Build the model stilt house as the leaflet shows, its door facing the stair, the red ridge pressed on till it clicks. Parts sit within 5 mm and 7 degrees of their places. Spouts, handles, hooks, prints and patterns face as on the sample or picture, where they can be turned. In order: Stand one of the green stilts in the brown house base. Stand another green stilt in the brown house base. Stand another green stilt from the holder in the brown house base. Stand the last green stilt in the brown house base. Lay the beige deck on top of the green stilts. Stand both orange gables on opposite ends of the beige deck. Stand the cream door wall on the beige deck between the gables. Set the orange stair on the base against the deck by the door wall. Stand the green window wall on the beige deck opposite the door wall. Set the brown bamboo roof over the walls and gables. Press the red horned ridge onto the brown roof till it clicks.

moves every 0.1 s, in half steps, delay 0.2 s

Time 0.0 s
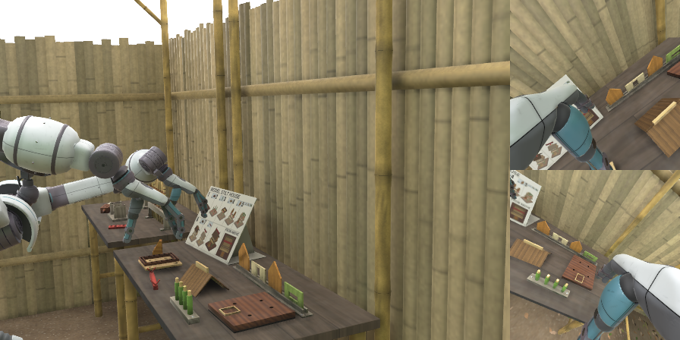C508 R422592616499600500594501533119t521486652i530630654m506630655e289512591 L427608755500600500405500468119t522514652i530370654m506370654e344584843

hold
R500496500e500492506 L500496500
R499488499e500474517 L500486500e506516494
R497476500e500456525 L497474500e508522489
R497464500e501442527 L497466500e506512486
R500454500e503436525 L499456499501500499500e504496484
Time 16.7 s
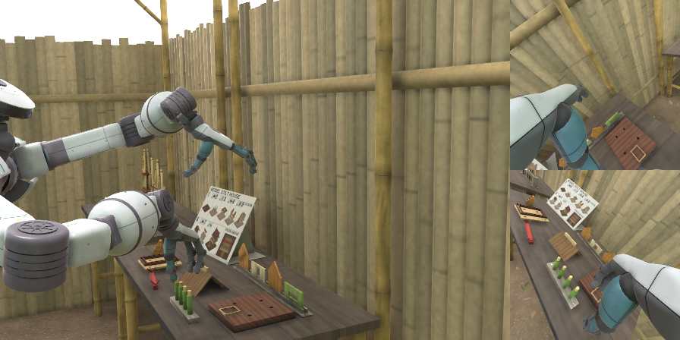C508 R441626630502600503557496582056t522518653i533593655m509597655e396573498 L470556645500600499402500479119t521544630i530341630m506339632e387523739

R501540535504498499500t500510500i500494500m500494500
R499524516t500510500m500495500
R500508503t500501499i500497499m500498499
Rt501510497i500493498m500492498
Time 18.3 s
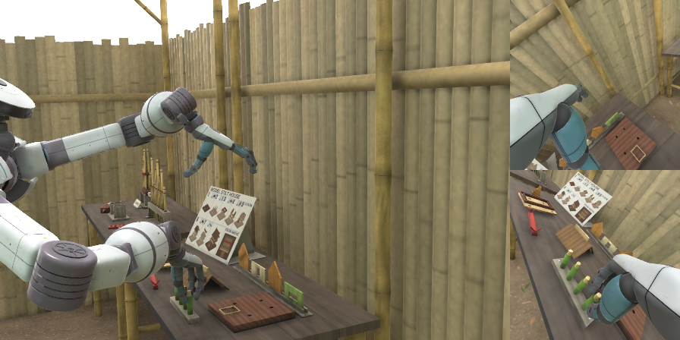C508 R442648640502600504553495584016t521540653i534576655m509576655e398585505 L470556645500600499402500479119t521544630i530341630m506339632e387523739

Rt500505500i500494500m500495500
Rt500504499i499497499m500498499
Rt502517494i498492497m500493496
Rt503529488i497487494m499488493
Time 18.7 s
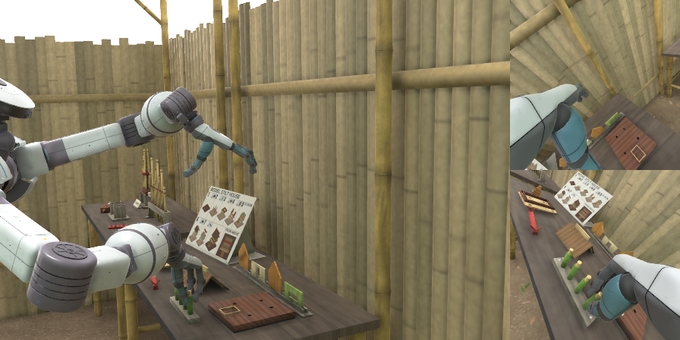C508 R442648640503600505553495584009t521543654i534572655m509572655e398585505 L470556645500600499402500479119t521544630i530341630m506339632e387523739

Rt504534485i497483493m499485492
hold
R500486500i496481493m499485493e504488499
R501470501e507480499
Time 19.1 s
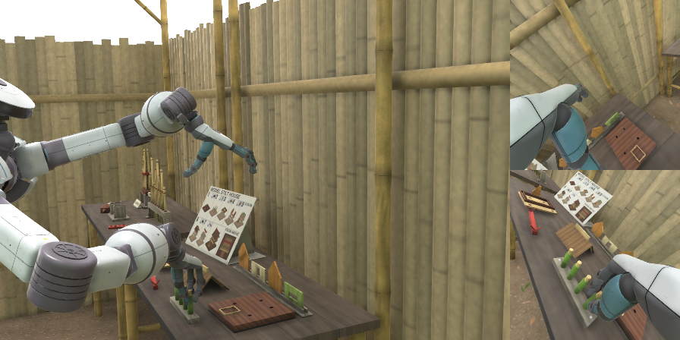C508 R442649640503600504553495584004t521547652i535571655m508571654e398585505 L470556645500600499402500479119t521544630i530341630m506339632e387523739

R514460506i495481492
R531462511
R555468521
R578476530
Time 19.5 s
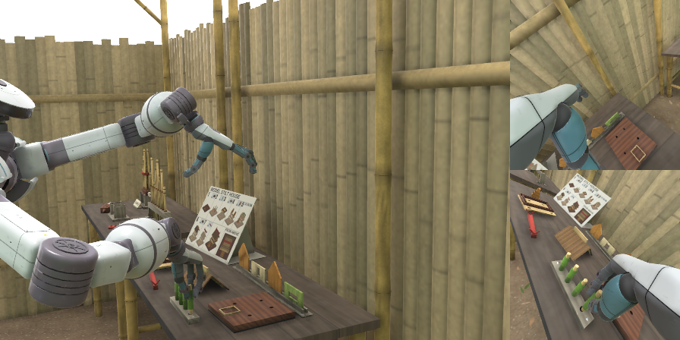C508 R444642641503600505553495584003t521547652i535572655m508569653e401581506 L470556645500600499402500479119t521544630i530341630m506339632e387523739

R592482535e540488554
R596486537e540488557
R596488537500502500500e538492561
R593494537e535498564
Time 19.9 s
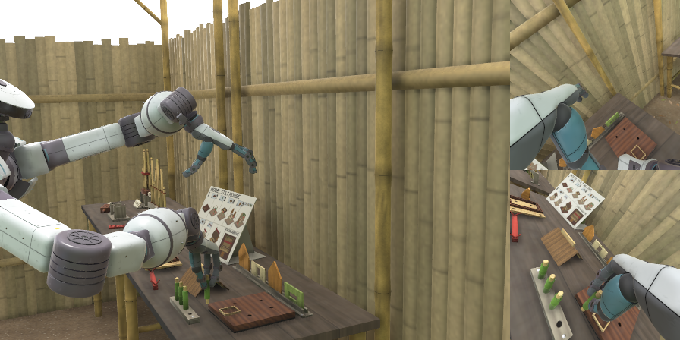C508 R460638647502600504553495584003t521547652i535572655m508569653e409578517 L470556645500600499402500479119t521544630i530341630m506339632e387523739

R596498537e533500566
R596502537e530500566
R592508535e527500566
R582514531
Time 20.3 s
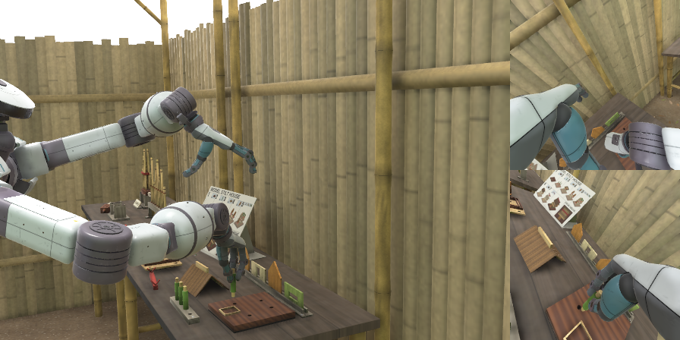C508 R481637655501600504554496584003t521547652i535572655m508569653e416578531 L470556645500600499402500479119t521544630i530341630m506339632e387523739

R561518524
R537518514i495480491m500488494
R518514504
R507506501
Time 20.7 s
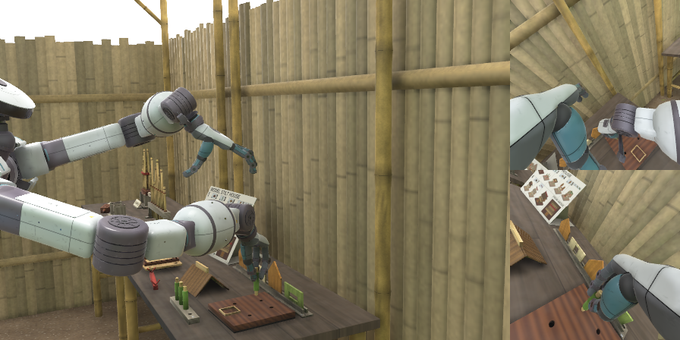C508 R496640661501600504554496584003t521547652i534572655m508569653e420579543 L470556646500600499402500479119t521544630i530341630m506339632e387523739

hold
R500502500
hold
hold
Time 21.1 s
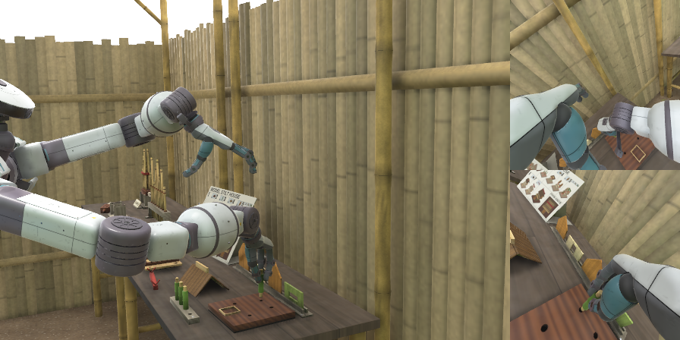C508 R498641662502600505554495584003t521547652i533573655m508569653e420580544 L470556645500600499402500479119t521544630i530341630m506339632e387523739

R500502497503500497500
R497504494507500496500
R496504493510500496500
R497504494508500497500
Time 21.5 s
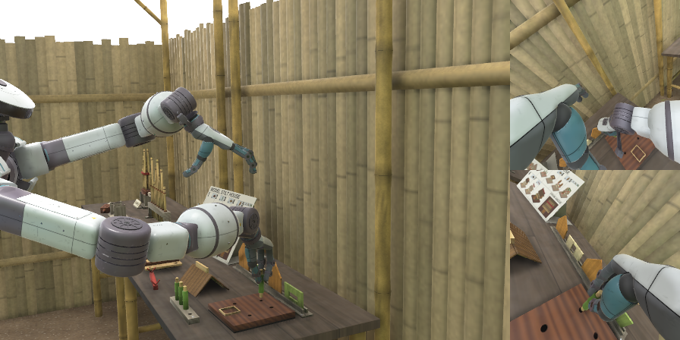C508 R498641661503600506554493584003t521547652i533573655m508569653e419581542 L470556645500600499402500479119t521544630i530341630m506339632e387523739

R500512497
R500520500
R500520503
R500520500t503530487i496478491
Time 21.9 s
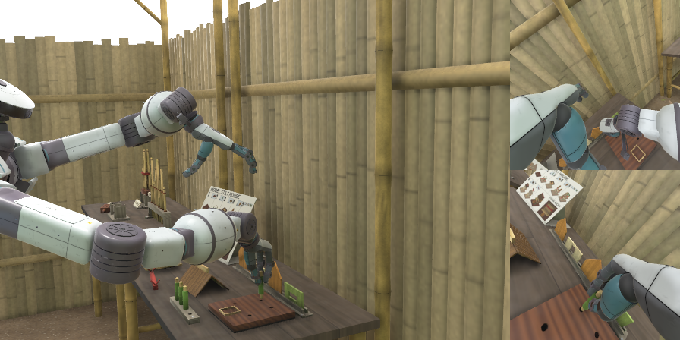C508 R497643661505599510554489583003t521547652i533573655m508569653e418584540 L470556645500600499402500479119t521544630i530341630m506339632e387523739

R499522499
R499528499
R500528500
R499528499500500500500
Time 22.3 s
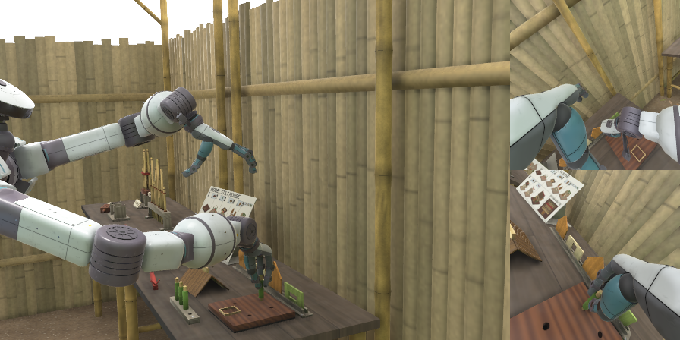C508 R497646661505599511554488583003t521547652i534573655m508569653e417585540 L470555645500600499402500479119t521544630i530341630m506339632e387523739

R499522499
hold
hold
hold
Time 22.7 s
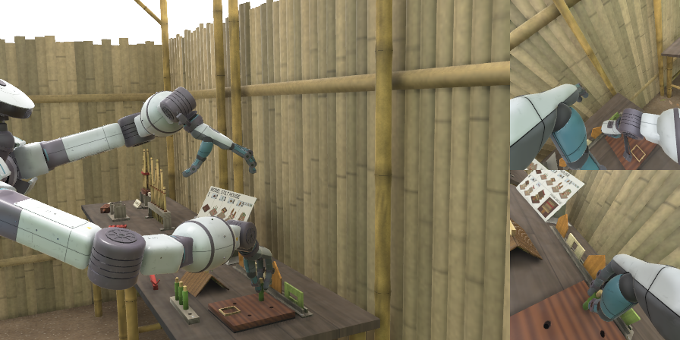C508 R497648661506599511554487583003t521547652i534573655m508569653e417586540 L469555645500600499402500479119t521544630i530341630m506339632e387523739

R501510499t501515495i498488496m500494498e503494500
R501502499t500501500i500499500m500499500
R500502500t500499500i500501500m500501500
hold
Rt500500499i499500499m500501499
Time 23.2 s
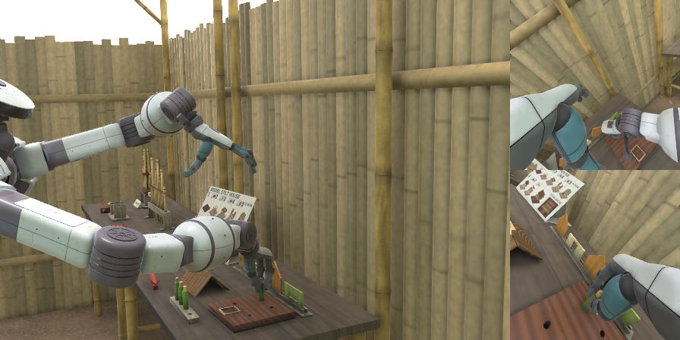C508 R497648661505599511554488583005t521546653i534573655m508570654e417585540 L470556645500600499402500479119t521544630i530341630m506339632e387523739

R499496499t500500499i499500500m500502500
R500476500t500495499i499504499m500506500
R500452500t500490500i499507499m501512501
R493438499t500488501i499509499m501513501
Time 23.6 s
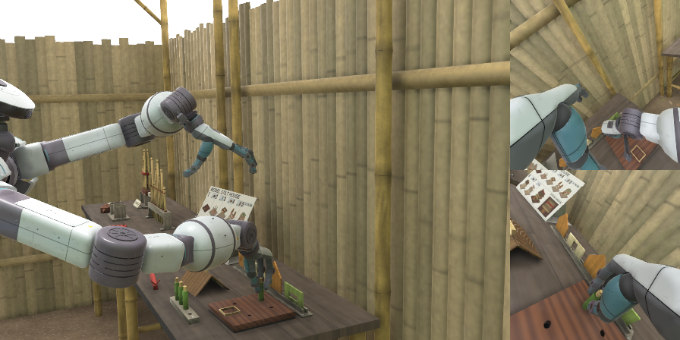C508 R497648661505599511554488583009t521544652i534576656m508572653e417585540 L470556645500600499402500479119t521544630i530341630m506339632e387523739

R482440496t500496501i500502500m501504501
R453452493499500501500t500499501i501500500m501500500e496472467
R425468487i501498500m500498500
R404480483496500501500
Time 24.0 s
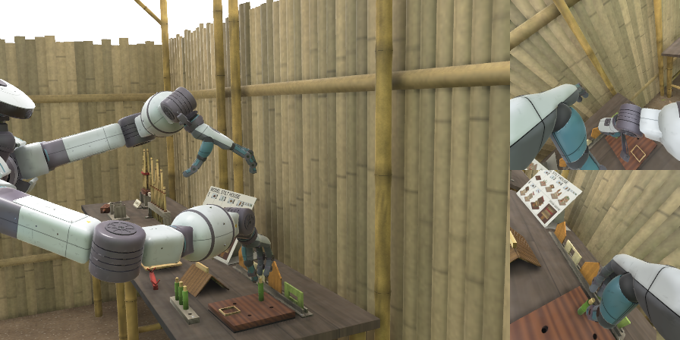C508 R494635660505599511554488583028t521534653i533583654m509583654e417579535 L470556645500600499402500479119t521544630i530341630m506339632e387523739

R392488480
R388490482497498503500e477492449
R388496482496498504500e477492452
R390502483496500504500e477498458
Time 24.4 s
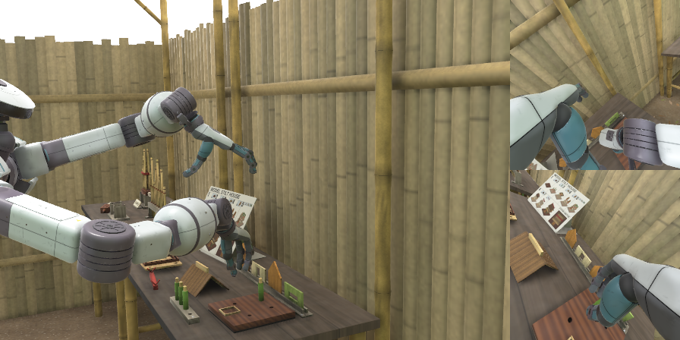C508 R474631657505599508554490583026t521535653i534582654m509582654e412578524 L470556645500600499402500479119t521544630i530341630m506339632e387523739

R390508483496500504500e477506463
R395512483e477508466
R404516486497500503500e480510472
R429520489497500503500
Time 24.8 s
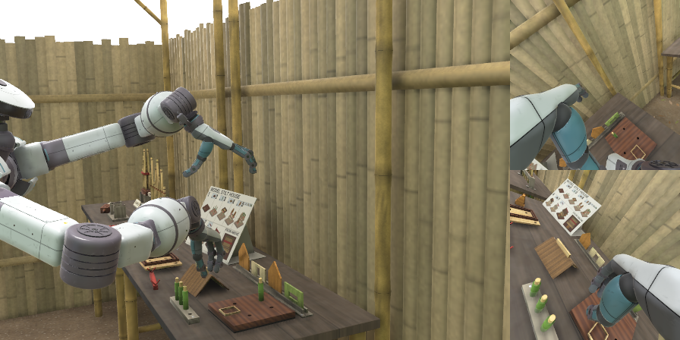C508 R451631653504600506554493584026t521535653i534582654m509582654e408578515 L470556645500600499402500479119t521544630i530341630m506339632e387523740

R455522492
R480516497
R494506500
hold
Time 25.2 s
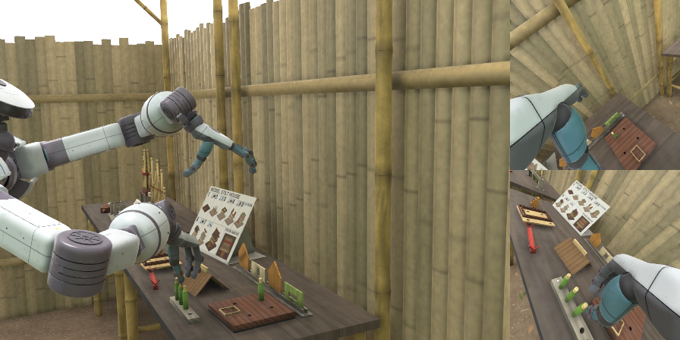C508 R437635650503600505554494584026t521535653i534582654m509582654e405581512 L470556645500600499402500479119t521544630i530341630m506339632e387523739

hold
R499522501500500503500
R499542501
R497554500
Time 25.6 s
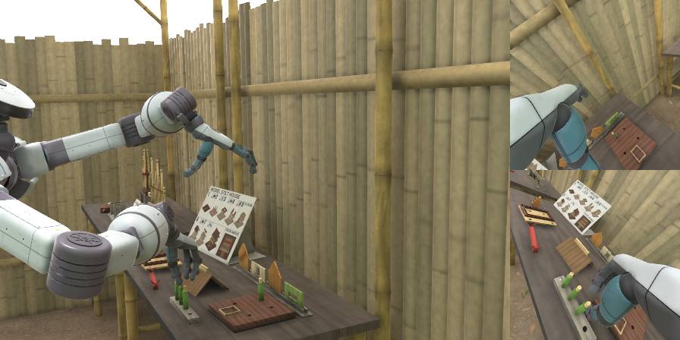C508 R437636650503600505554495584026t521535653i534582654m509582654e405581512 L470556645500600499402500479119t521544630i530341630m506339632e387523739

R500552500500498500500t500501500i500499500m500499500
R500542500t500505500i500496500m500496500
R500526500i500496500m500496500e499506501
R500512500t500505500i500496500m500496500
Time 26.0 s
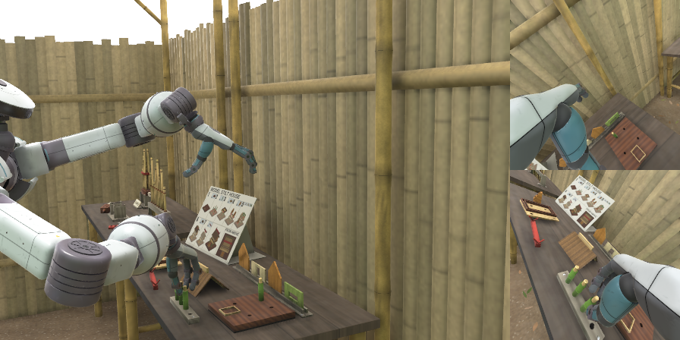C508 R437647651501600504554496584025t521535653i534581654m509581654e403587513 L470556645500600499402500479119t521544630i530341630m506339632e387523739

Rt500504500i500495500m500496500
Rt500504500m500496500
Rt500504500i500495500m500495500
Rt500504500i500495500m500495500
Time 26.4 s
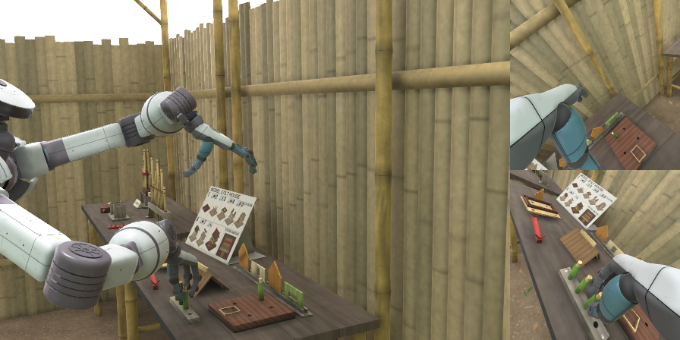C508 R437649651501600504554495584014t522541653i534575655m509576654e403587513 L470556645500600499402500479119t521544630i530341630m506339632e387523739

Rt500499500i500495500m501500500
Rt500507498i499498499m500498499
Rt502520493i498493497m499492496
R500498500t503526490i497491496m499488495
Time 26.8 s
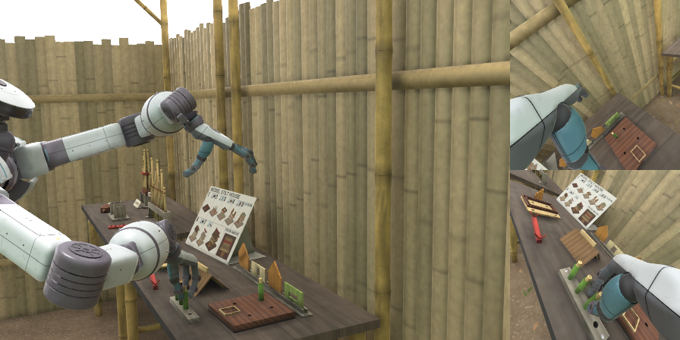C508 R437649651501600505554495584010t521542654i534571655m509573655e403587513 L470556645500600499402500479119t521544630i530341630m506339632e387523739

R500480500i498489496
R504464499t502522492m500488495
R524458499
R551464497i497489496m499488494
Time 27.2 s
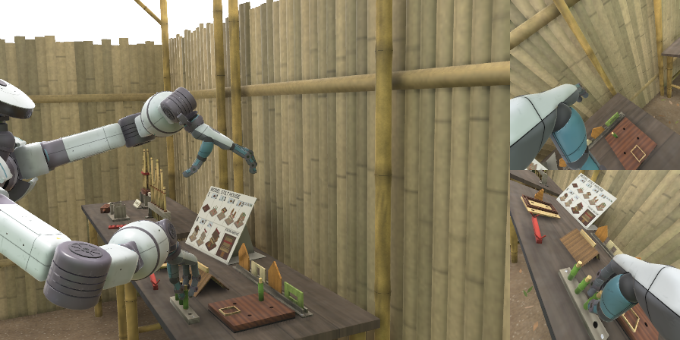C508 R437646651501600505554495584005t522546652i534571654m509573654e404585513 L470556645500600499402500479119t521544630i530341630m506339632e387523739

R581472496
R602478494e520474517
R612486493t502525490i498487495m500487494e521476524
R615488493t502528488i497485494m500485493e523482528
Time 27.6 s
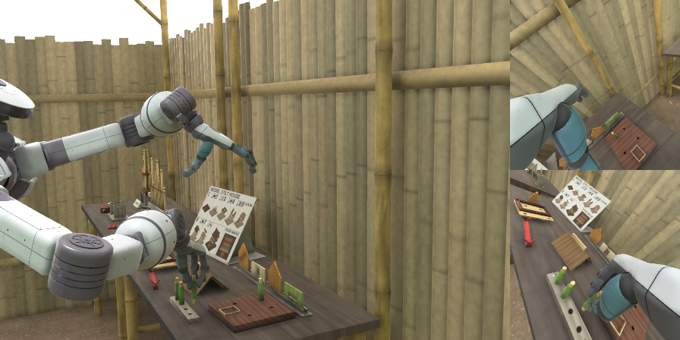C508 R449639650501600504553496584005t522546652i533571654m508573654e407580515 L470556645500600499402500479119t521544630i530341630m506339632e387523739

R615492493t503531486i497484493m499484492e521488533
R613496494e523494537
R615498493501502499500m499483492e523496542
R612506493t503530487e524500547
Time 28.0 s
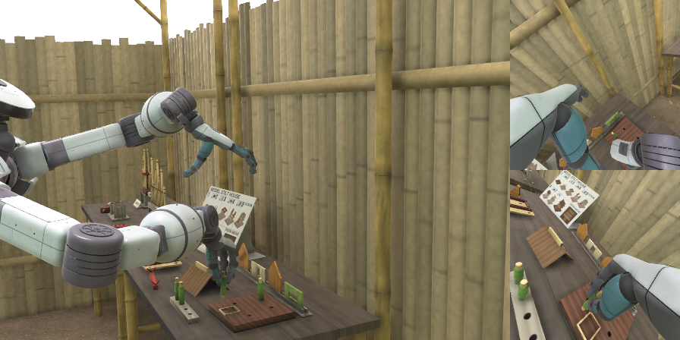C508 R473637648501600505553496584004t522547652i534570654m508573654e412577522 L470556645500600499402500479119t521544630i530341630m506339632e387523739

R609508493
R596516494
R569518496
R542518497
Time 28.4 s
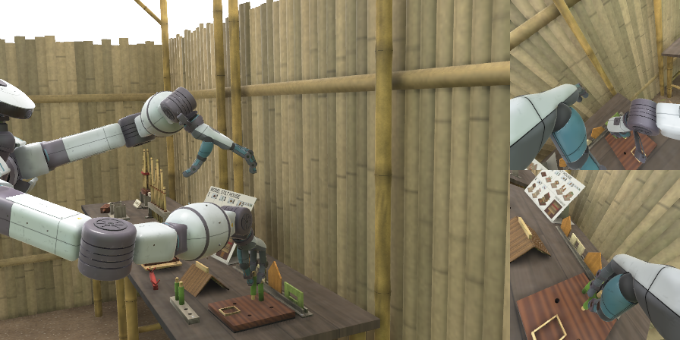C508 R497639647500600505554495584004t522547652i534570654m509573654e417578533 L470556645500600499402500479119t521544630i530341630m506339632e387523739

R520514497
R507506499t502527489i497487495m499484492
Rt501521492i497490496m499487493
R500500500t501520493i497491497m499487494
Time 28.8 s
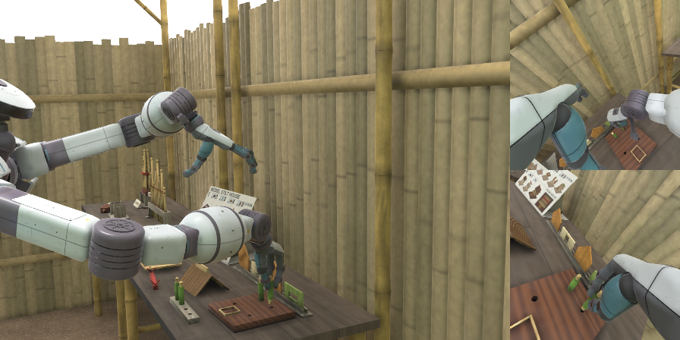C508 R505642647501600505554495584004t522547652i534570654m509573654e418580537 L470556645500600499402500479119t521544630i530341630m506339632e387523739

hold
hold
R499502499500500497500
R497504497503500494500
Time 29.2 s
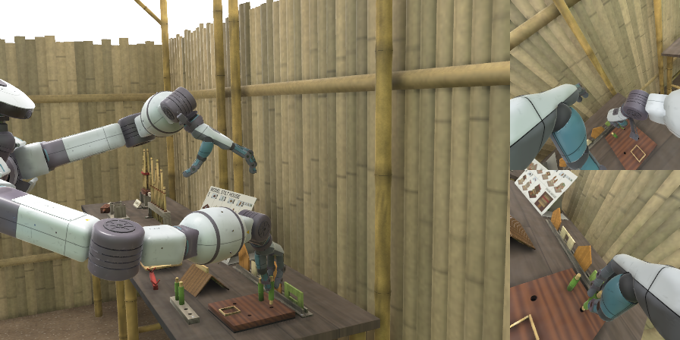C508 R505642646501600505554495584004t522547653i534570654m508573654e418580537 L470556645500600499402500479119t521544630i530341630m506339632e387523739

R497506497503500494500
R497506497503500494500
R499510499
R500516500
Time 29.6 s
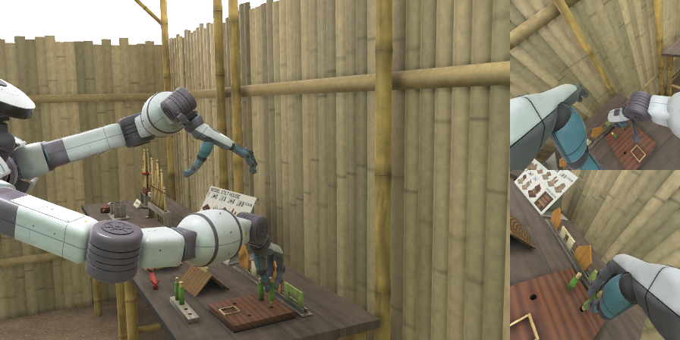C508 R505642646505600506554492584004t522547653i534570654m508573654e417581534 L470556645500600499402500479119t521544630i530341630m506339632e387523739

R500520500
R500520500e499502501
R500524500t500522492i498489496m500486494
R501530499t501525490i497487495m500485493
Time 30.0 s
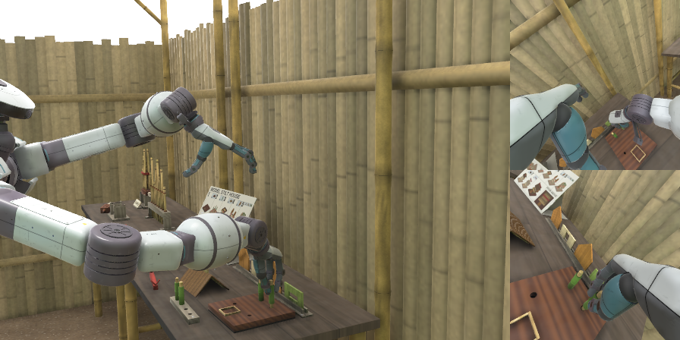C508 R505645646506600507554491584004t522547653i534570654m508573654e416582534 L470556645500600499402500479119t521544630i530341630m506339632e387523739

R501538499t501528488i497486494m499483492
R503528500t501530487i496486494m499482491
R500520500
hold
